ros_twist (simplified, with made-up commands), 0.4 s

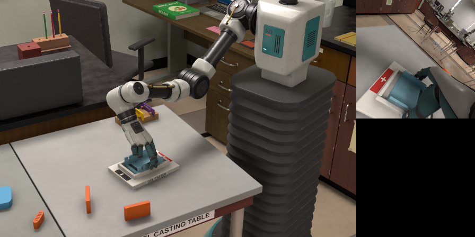R 579 -156 48, -1 1 -100, 15 99 1, 91, tips 15 -6 124, 24 99 125, 6 99 125, -10 41 59, -21 39 54. Base. Camera 1667 967 1058, -66 -58 -48, -67 74 1

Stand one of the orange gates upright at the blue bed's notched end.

twist: {linear: {x: 0.000, y: 0.000, z: 0.030}, angular: {x: 0.00, y: 0.00, z: 0.00}}
gripper: {position: 0.091}
thumb: {thumb_x: 0.000, thumb_y: 0.000, thumb_z: 0.000}
index: {index_x: 0.000, index_y: 0.000, index_z: 0.000}
middle: {middle_x: 0.000, middle_y: -0.003, middle_z: 0.000}
ring: {ring_x: 0.000, ring_y: -0.008, ring_z: 0.010}
little: {little_x: -0.001, little_y: 0.000, little_z: 0.009}
cmd_vel: {linear: {x: 0.000, y: 0.000}, angular: {z: 0.000}}
